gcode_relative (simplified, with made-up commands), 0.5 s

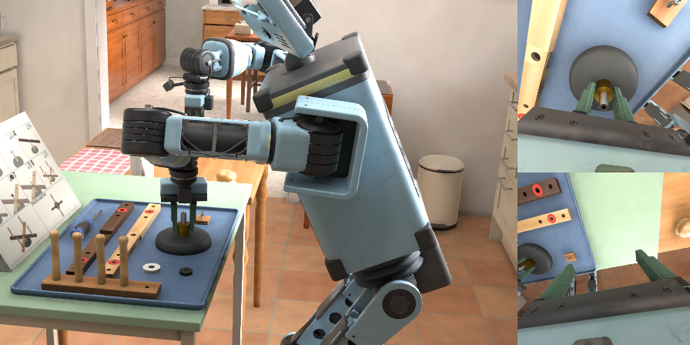R 399 -296 203, 0 0 -100, 0 -100 0, 110. L 375 4 52, 0 0 -100, -96 -27 0, 31. Base. Camera 46 1662 759, 8 -95 -32, -99 -10 4

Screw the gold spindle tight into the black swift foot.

T2 G91 G1 X0.0 Y0.0 Z0.0 A0.0 B0.0 C0.8 S43.2
